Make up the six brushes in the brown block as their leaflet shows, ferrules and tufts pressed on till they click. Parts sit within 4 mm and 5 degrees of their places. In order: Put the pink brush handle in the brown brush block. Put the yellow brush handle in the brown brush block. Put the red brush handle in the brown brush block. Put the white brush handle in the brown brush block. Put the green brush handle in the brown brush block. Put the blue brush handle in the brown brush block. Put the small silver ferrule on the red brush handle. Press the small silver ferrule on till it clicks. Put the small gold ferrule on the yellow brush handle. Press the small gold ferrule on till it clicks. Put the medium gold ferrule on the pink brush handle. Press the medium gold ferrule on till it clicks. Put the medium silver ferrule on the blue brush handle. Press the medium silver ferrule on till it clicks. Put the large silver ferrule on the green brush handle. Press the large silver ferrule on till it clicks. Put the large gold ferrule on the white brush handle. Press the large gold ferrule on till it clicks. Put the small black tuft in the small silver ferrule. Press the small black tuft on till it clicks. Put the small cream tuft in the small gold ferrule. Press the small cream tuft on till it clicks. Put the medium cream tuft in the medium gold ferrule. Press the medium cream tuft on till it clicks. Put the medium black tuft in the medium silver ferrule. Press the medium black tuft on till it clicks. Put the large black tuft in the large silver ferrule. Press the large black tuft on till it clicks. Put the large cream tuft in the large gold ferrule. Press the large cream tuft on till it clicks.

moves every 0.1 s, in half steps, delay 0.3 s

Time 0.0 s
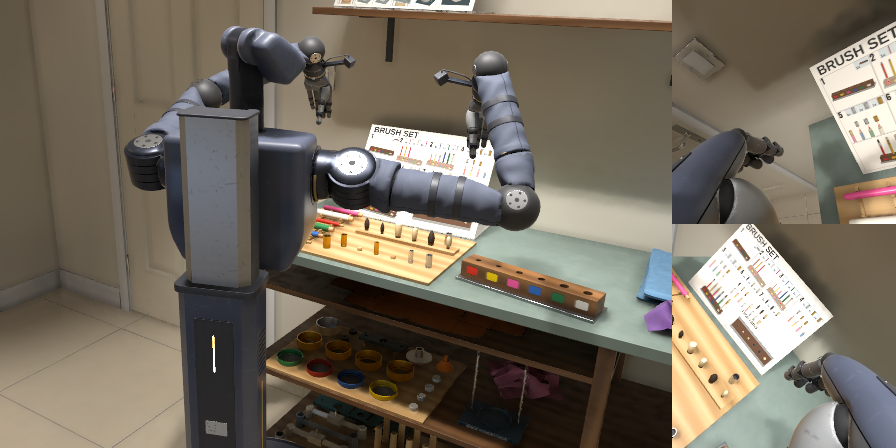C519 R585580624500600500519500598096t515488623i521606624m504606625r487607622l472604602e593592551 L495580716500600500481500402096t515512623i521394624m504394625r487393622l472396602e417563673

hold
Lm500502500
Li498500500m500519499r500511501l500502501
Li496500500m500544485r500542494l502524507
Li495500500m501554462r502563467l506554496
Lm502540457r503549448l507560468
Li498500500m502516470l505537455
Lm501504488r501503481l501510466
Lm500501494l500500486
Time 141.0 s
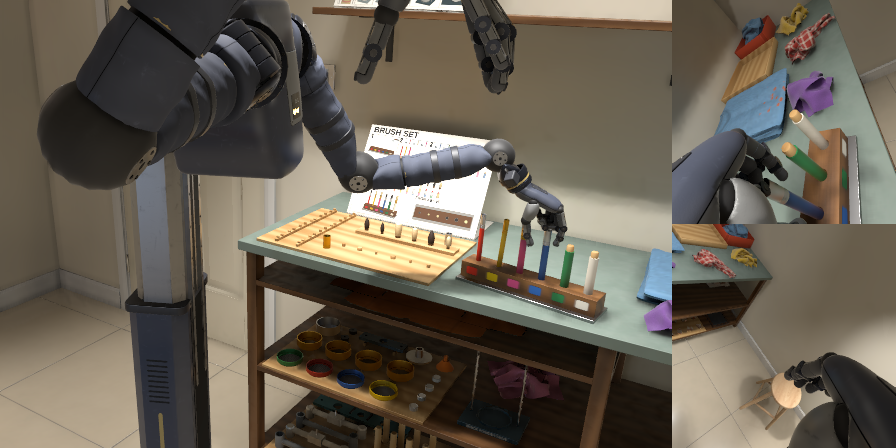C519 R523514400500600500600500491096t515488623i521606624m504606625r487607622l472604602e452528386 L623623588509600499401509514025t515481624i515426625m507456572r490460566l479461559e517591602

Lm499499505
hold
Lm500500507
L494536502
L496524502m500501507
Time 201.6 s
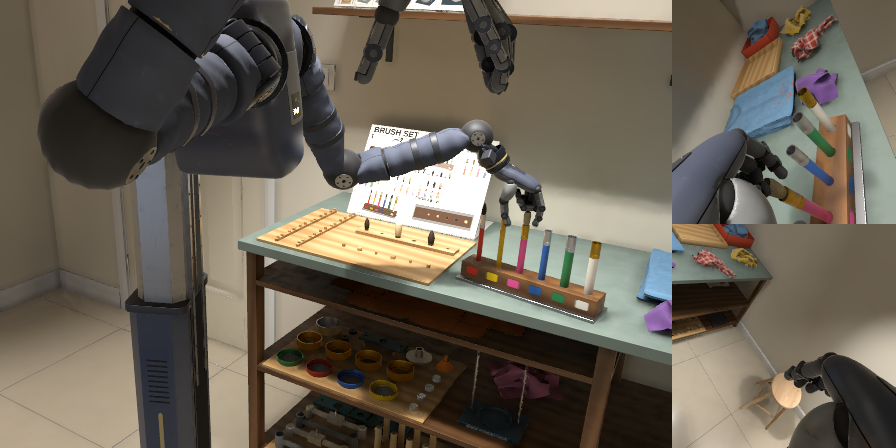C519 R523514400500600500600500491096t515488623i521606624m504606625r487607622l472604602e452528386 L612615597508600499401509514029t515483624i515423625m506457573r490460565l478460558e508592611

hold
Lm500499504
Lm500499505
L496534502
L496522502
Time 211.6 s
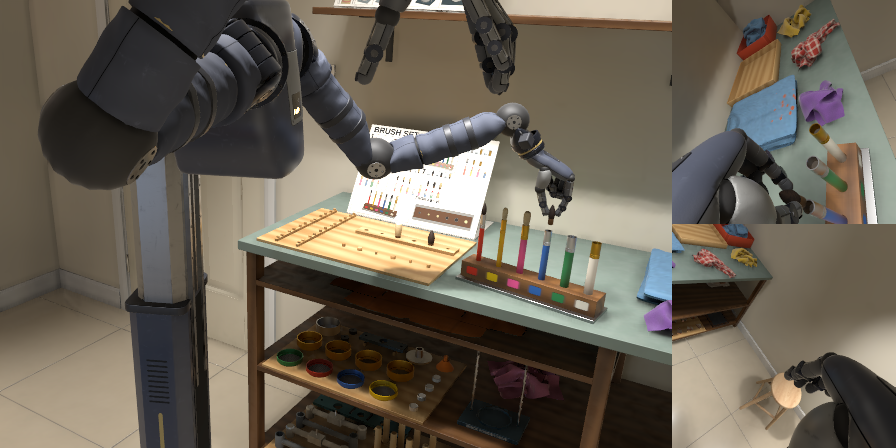C519 R523514400500600500600500491096t515488623i521606624m504606625r487607622l472604602e452528386 L626606590502600499401502514003t516466625i516440626m507455567r490459559l479460554e526584605

L502518502500500504500
L502518502
L500514500
L500512500
L500514500
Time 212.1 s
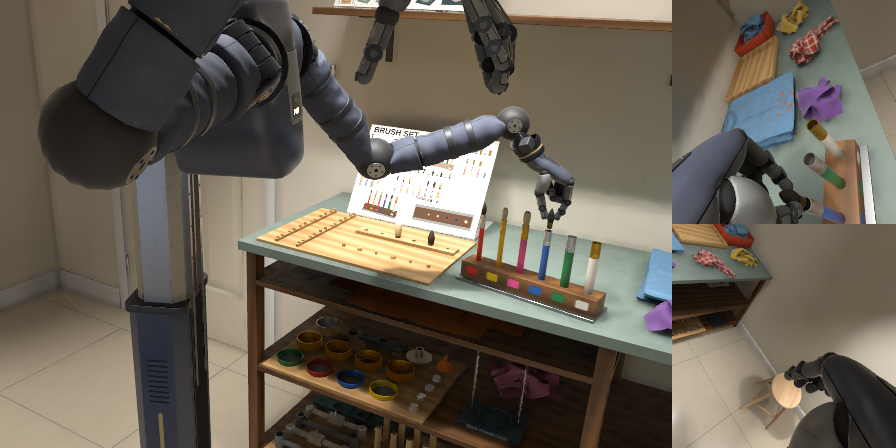C519 R523514400500600500600500491096t515488623i521606624m504606625r487607622l472604602e452528386 L626608591501600499401501514003t516466625i516440626m507455567r490459559l479460554e526584605

L500516500
L500516500
L500510500
hold
hold
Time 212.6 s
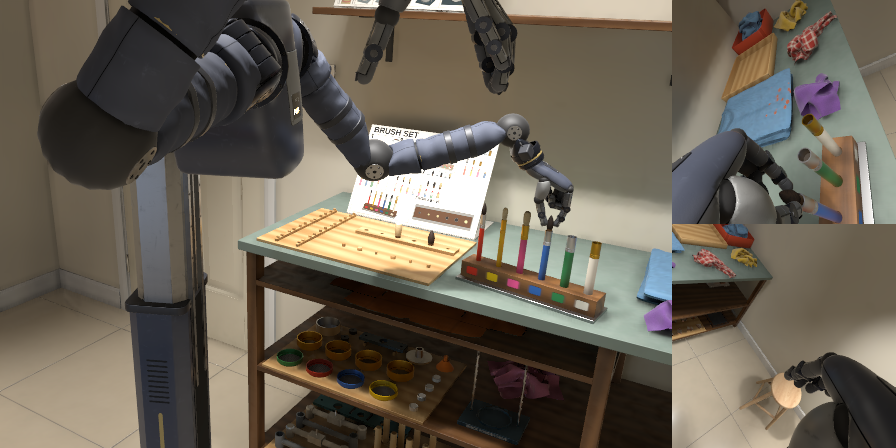C519 R523514400500600500600500491096t515488623i521606624m504606625r487607622l472604602e452528386 L626613591501600499401501514003t516466625i516440626m507455567r490459559l479460554e525584605

L500502500t500497499i500503499
L498500500t500499500i500501500
Lt500502500i500498500
L498502500t500503500i500497500
L496502498t500504500i500496500
L494502496500500498500t500508500i499493500m500500502r500500502l500500502
L494500496t500514500i499486500r500500503l500501502
L494500496500500498500i500489500m500500502r500500504l501502503
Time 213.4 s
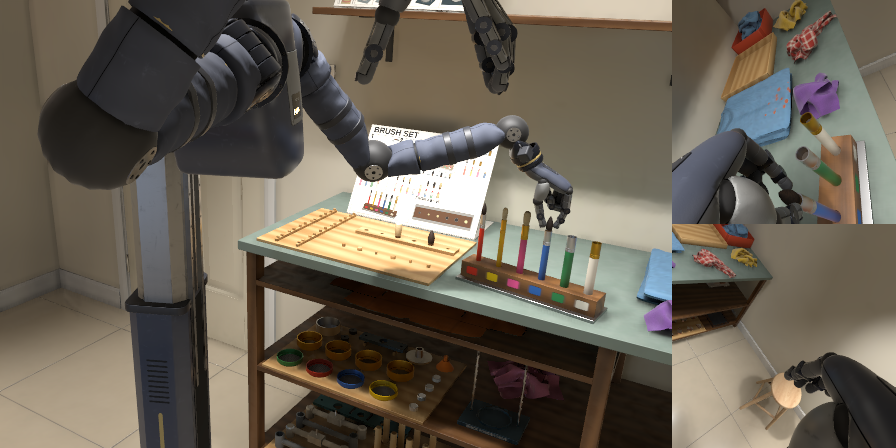C519 R523514400500600500600500491096t515488623i521606624m504606625r487607622l472604602e452528386 L625613591501600499401501514006t515468625i516438626m507455567r490459559l479460554e525585605

L492502496500500496500m500500502l501501503
L490502496m500501505l500500502
L490502494500500496500r500500502l500500502
L490502494500500496500
L494506496r500500502
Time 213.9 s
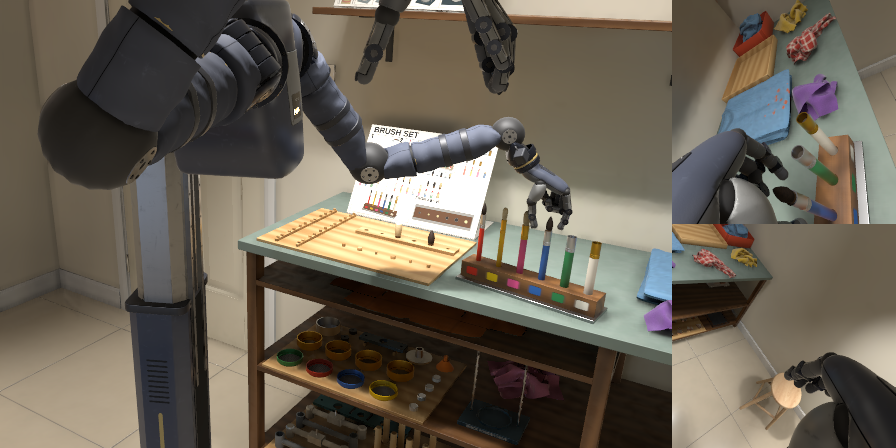C519 R523514400500600500600500491096t515488623i521606624m504606625r487607622l472604602e452528386 L624613590503600499401503514027t515482625i515424626m507455569r490459563l479461557e523587605

L498510500r500501501l500500501
L498516500
L498520500
L496528500m499500502
L496536500
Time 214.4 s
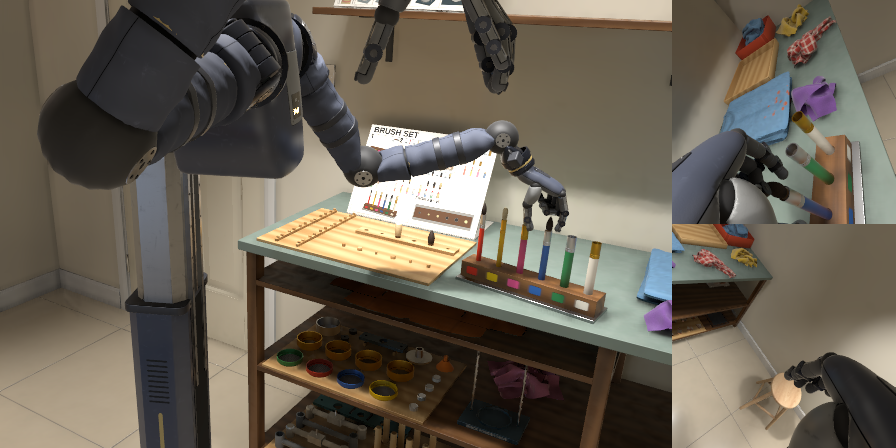C519 R523514400500600500600500491096t515488623i521606624m504606625r487607622l472604602e452528386 L622615589505600499401505514028t515483625i516424626m507456573r491460566l479461559e520588605

L498538502
Lm500499504
Lm500499505
Lm500500506
L496532502m500500507
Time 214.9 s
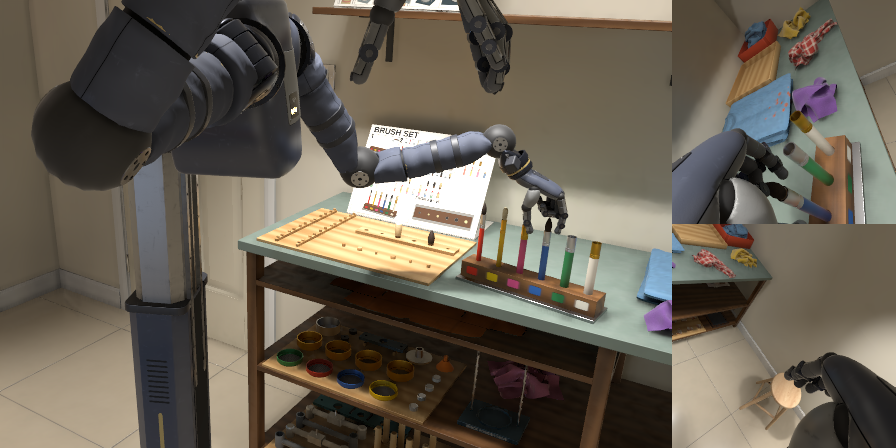C519 R522514400500600500600500491096t515488623i521606624m504606625r487607622l472604602e452528386 L622616588508600499401508514028t515483625i516424626m506457570r491460566l479461560e519589605

L494520502m500500508
L496506502m500499507e500502496
L498498504m500499507e504500496
L500488502
L502478504500500508500
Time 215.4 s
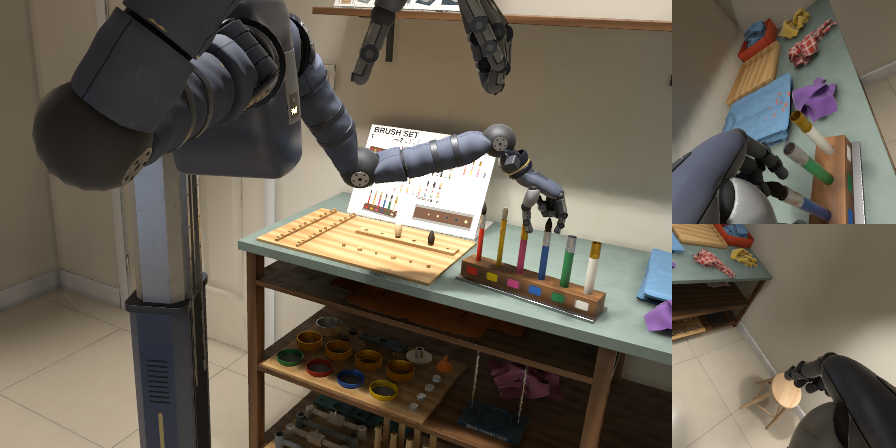C519 R522515400500600500600500491096t515488623i521606624m504606625r487607622l472604602e452528386 L622615588507600499401507514028t515483625i516424626m506457574r491460566l479461560e519589605

L504466504502500510500m500500498
L506450504502500508500m500500496
L504438506t500495500i500505500m500500496
L489438524t500494500i500506500
L470450547500498500500t500498499i500502499
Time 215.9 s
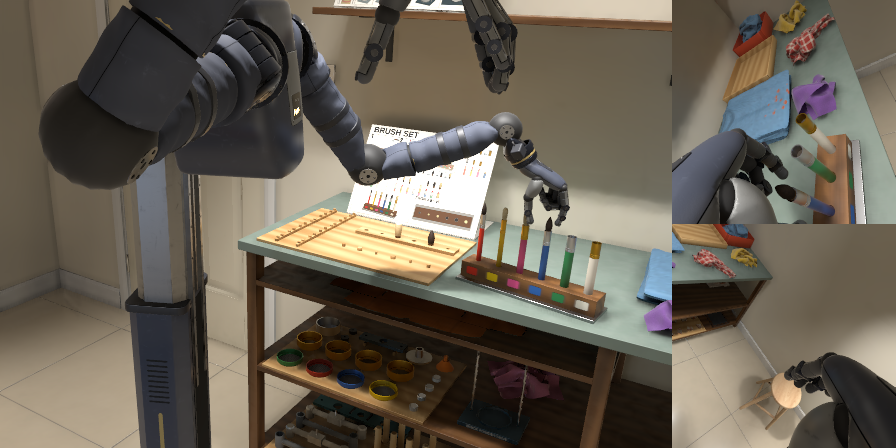C519 R523514400500600500600500491096t515488623i521606624m504606625r487607622l472604602e452528386 L622609589501600500401501514028t515483625i516424626m506456578r491460566l479461560e522587605

L452476570500496500500t500493499i500507499m500500498r500500499l500499499
L443500582498494500500t499500500i499501500m500500499r500500501l500499500
L439514584498492502500t500496499i500504499m500500499r499500500l500500499
L441522584500492502500t500501500i500499500m500500501r500500501l500500501
L441528582500490500500
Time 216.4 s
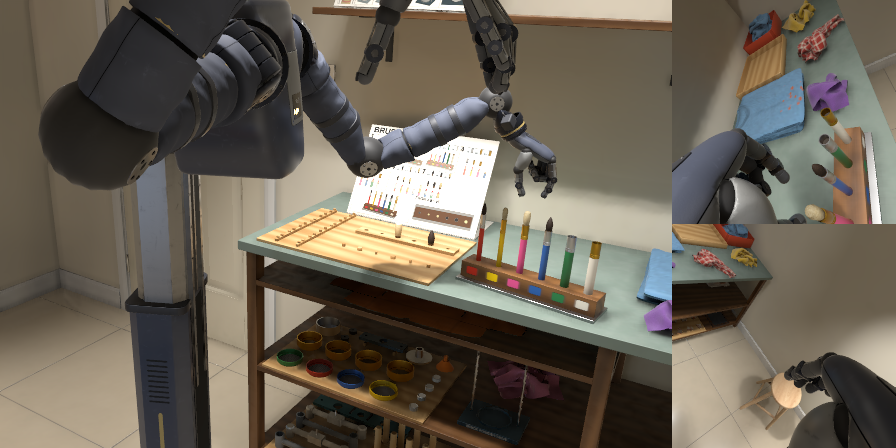C519 R523514400500600500600500491096t515488623i521606624m504606625r487607622l472604602e452528386 L615598601501600500401501512018t515476624i516431625m506456574r491460565l478461559e521584612

L441530582500490500500
L441530582500490502500
L443534582500490502500e439508518
L445538580500488500500
L445540578500488500500
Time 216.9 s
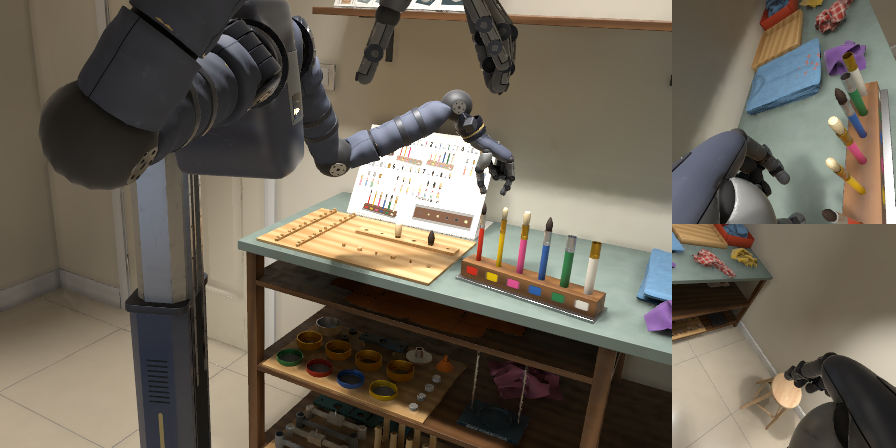C519 R523514400500600500600500491096t515488623i521606624m504606625r487607622l472604602e452528386 L598604623501600500400501503018t515476624i516430625m506456574r490460566l478461560e503587623

L445544578502490500500
L445548576502490500500
L448556572500490502500
L452562566500492502500
L462568553500492500500
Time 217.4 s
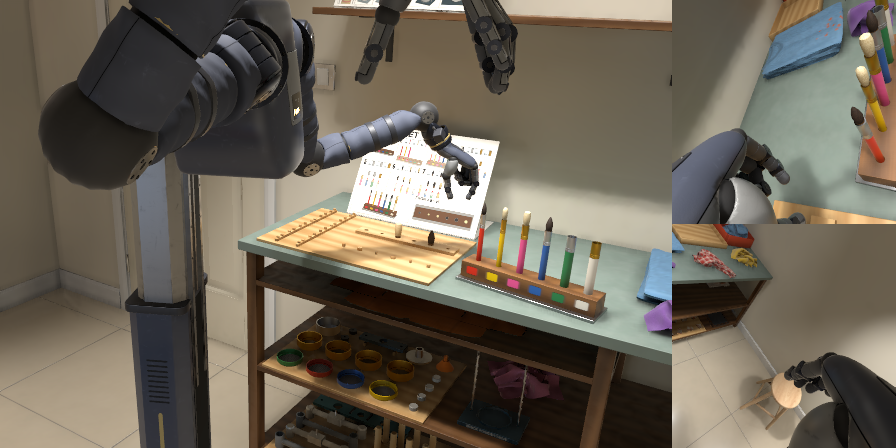C519 R523514400500600500600500491096t515488623i521606624m504606625r487607622l472604602e452528386 L583615645501600500400501493018t515476624i516430625m506456574r491460566l478461560e486589627

L473570539500494500500
L485562523502496500500
L492548510
L496528502500498500500
hold
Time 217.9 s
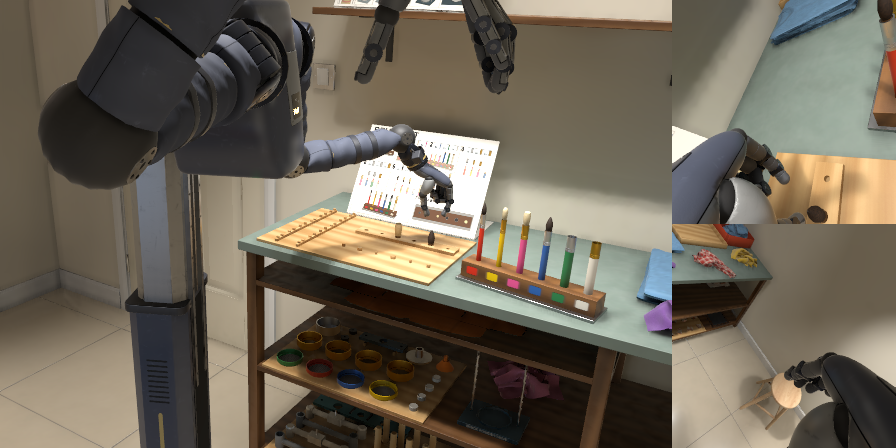C519 R523514400500600500600500491096t515488623i521606624m504606625r487607622l472604602e452528386 L572633660500600499401500486018t515476624i516430625m506456574r491460566l478461560e477590626

hold
hold
hold
L500520500t500498500i499502500
L500540500t500496499i500503499m500500499r500500499l501500499
L500546500t500498500i500502500m499500500r499500500l501500500
